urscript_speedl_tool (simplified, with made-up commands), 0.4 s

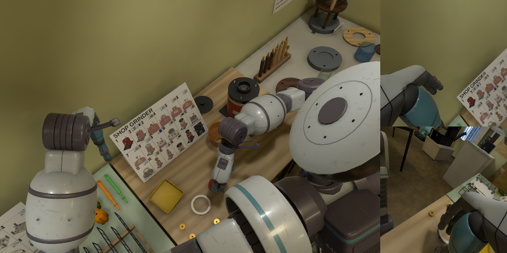R 46 1072 395, 0 100 1, -47 1 -88, 33, tips 22 31 153, 34 85 155, 9 85 154. L -342 698 411, 0 100 0, 45 0 -89, 119, tips 21 14 152, 30 -130 154, 6 -130 154. Base. Camera 1208, -7 85 53, 100 9 0

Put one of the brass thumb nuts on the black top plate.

right: speedl(in_tool([0.045, 0.204, 0.090, 0.00, 0.00, -0.64]), a=5)
right: rq_move(184)
right: set_thumb([0.000, 0.000, 0.000])
right: set_index([0.000, 0.000, 0.000])
right: set_middle([0.000, 0.000, 0.000])
left: speedl(in_tool([0.000, 0.000, 0.000, 0.00, 0.00, 0.00]), a=5)
left: rq_move(0)
left: set_thumb([0.000, 0.000, 0.000])
left: set_index([0.000, 0.000, 0.000])
left: set_middle([0.000, 0.000, 0.000])
set_base([0.000, 0.000, 0.000])
